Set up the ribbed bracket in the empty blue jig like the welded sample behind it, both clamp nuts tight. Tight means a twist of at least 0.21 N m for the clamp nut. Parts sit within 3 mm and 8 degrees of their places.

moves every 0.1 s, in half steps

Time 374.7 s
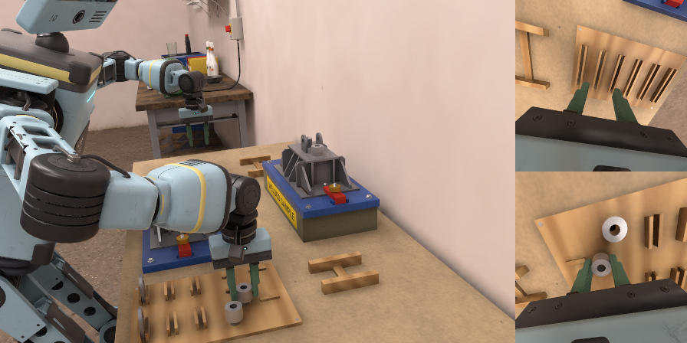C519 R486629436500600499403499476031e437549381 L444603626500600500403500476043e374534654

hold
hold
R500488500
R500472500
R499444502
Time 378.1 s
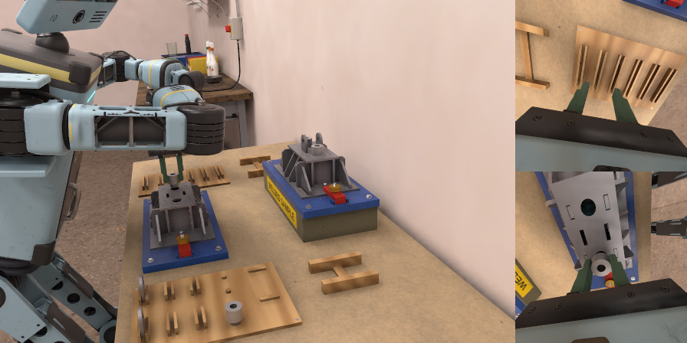C519 R436604537501600497403501476031e470551469 L444603626500600500403500476043e374534654

R500506500485498496500
R499504502485500496500
R499504502
R500506500
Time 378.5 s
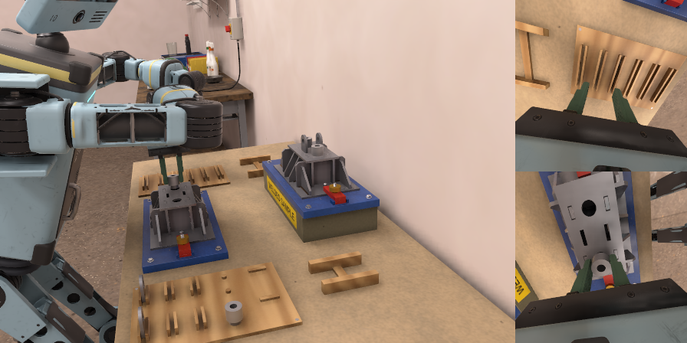C519 R436605538504599488403501475031e468550474 L444603626500600500403500476043e374534654

hold
R498502499
R500502503
R503502502
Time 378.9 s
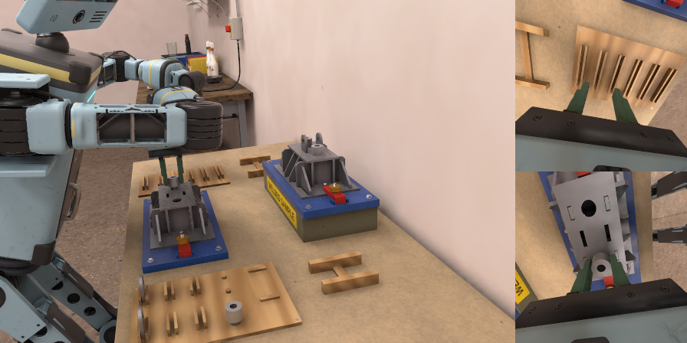C519 R437606538504599488403501475031e468550474 L444603626500600500403500476043e374534654

R499502502
R496500499
R499500502
R503500502
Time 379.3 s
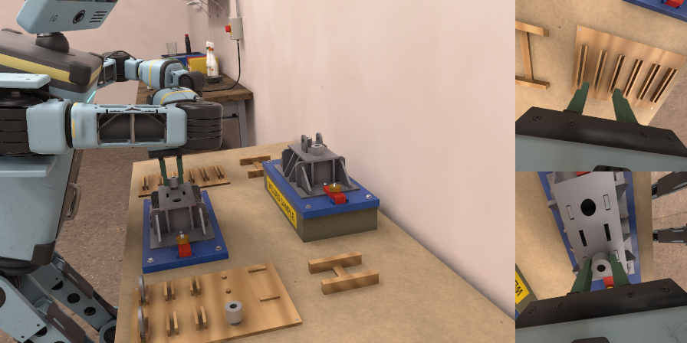C519 R436607538504599488403501475031e468550474 L444603626500600500403500476043e374534654

R500500503502500501500
R496500502504500501500
R499500502509500502500
R502500501513500503500
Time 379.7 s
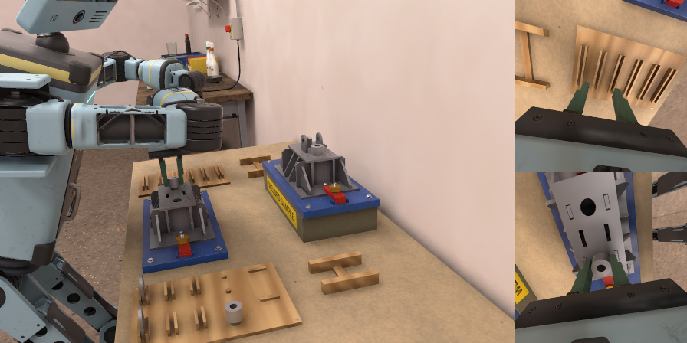C519 R436607538503599490403501475031e468551473 L444603626500600500403500476043e374534654

R503500500513500503500
R501502498513500503500
R501504498
R501506498
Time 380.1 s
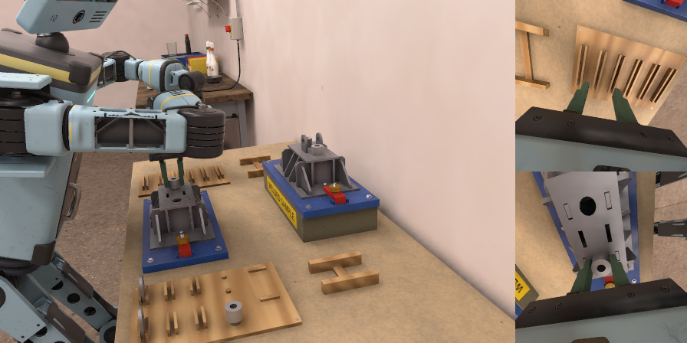C519 R437607537501600499403501475031e469553468 L444603626500600499403500476043e374534654

R500508500
R500506500
R500504500
hold
hold
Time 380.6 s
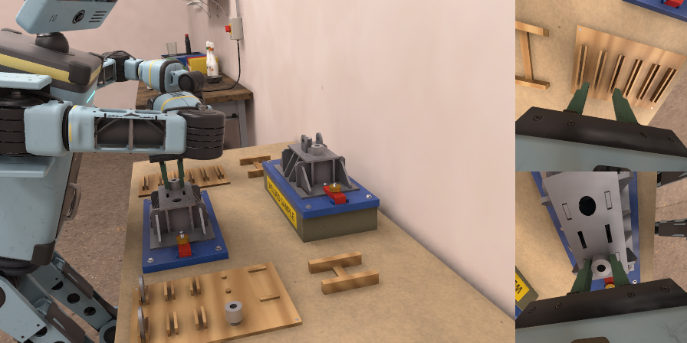C519 R437608537501600499403501475031e469553468 L444603626500600500403500476043e374534654

R500504500500500500515
hold
hold
hold
R500494500
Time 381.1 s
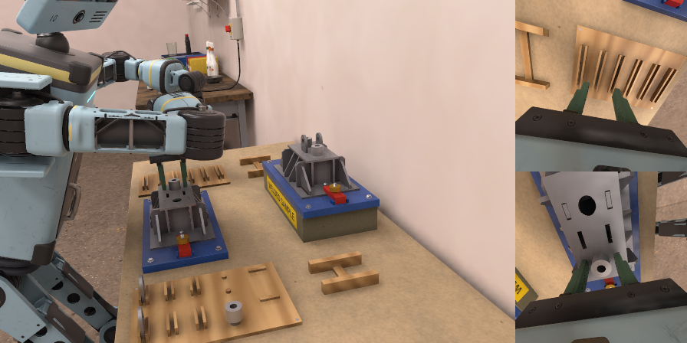C519 R437609537501600499403501475046e469554468 L444603626500600500403500476043e374534654

R500480500
R505460491
R510442475
R519452446
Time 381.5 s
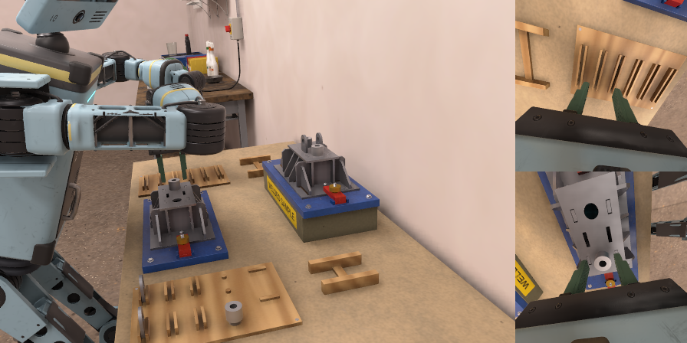C519 R438601535502600499403501475046e471549465 L444603626500600499403500476043e374534654

R533486412
R542512391
R544520385e495500367
R544520385
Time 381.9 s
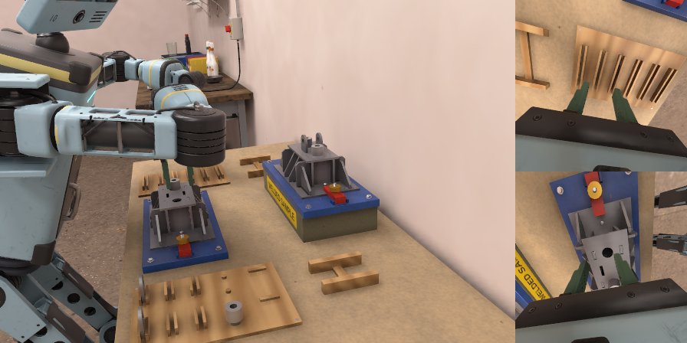C519 R446601513501600500403501475046e472548440 L444603626500600499403500476043e374534654

R544518385
R542520385
R544518385
R544518385
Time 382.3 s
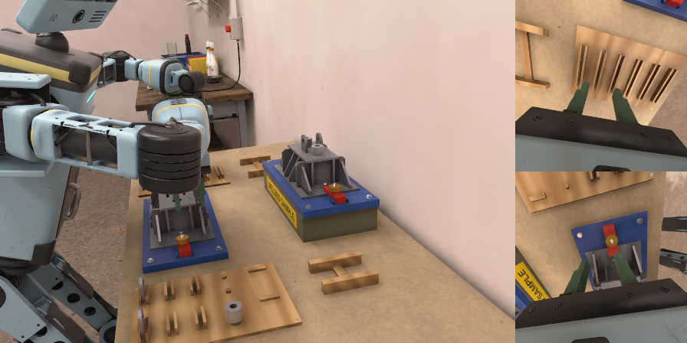C519 R456604488501600500403500475046e463549411 L444603626500600499403500476043e374534654

R544520385e428490388
R543520386e426482404
R543518386
R544516385
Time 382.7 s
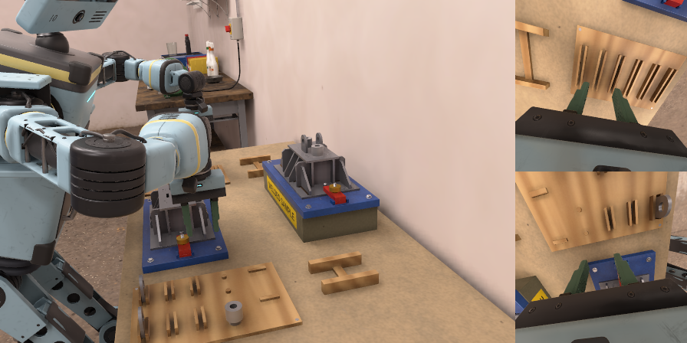C519 R466609463500600500403500475046e446546388 L444603626500600499403500476043e373534654

R544518385
R544518385
R543518386
R541516392500502500500
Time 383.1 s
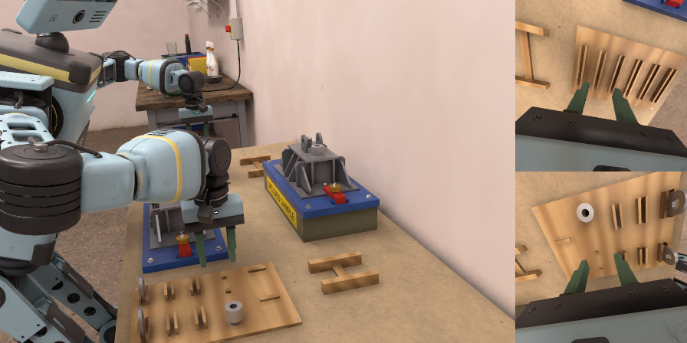C519 R476613438500600500403500475046e430544376 L444603626500600499403500476043e374534654

R538516400
R529518424
R515526458
R505526487
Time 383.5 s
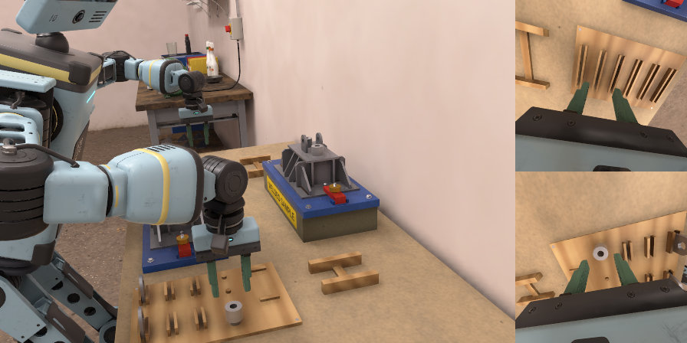C519 R482617421499600500403499476046e424543373 L444603626500600500403500476043e374534654

R501520498
R502512501
R500506500
hold
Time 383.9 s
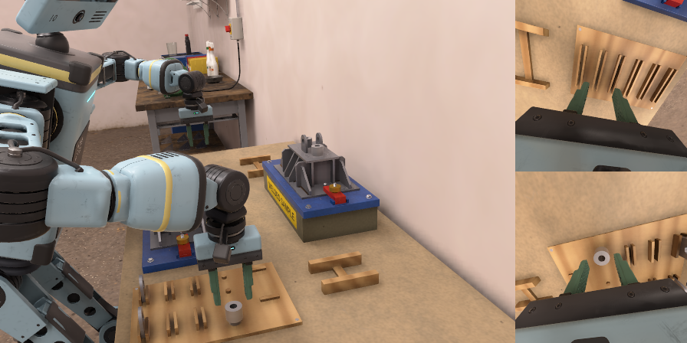C519 R482620421500600500403500476046e425544374 L444603626500600500403500476043e374534654

hold
hold
R499508502
R499520502
R502532501
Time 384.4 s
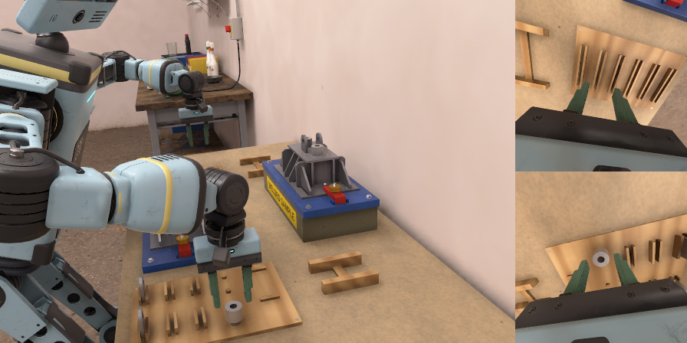C519 R482623421500600500403500476046e425544374 L444603626500600500403500476043e374534654

R500536500
R500530500
R500518500
R500508500
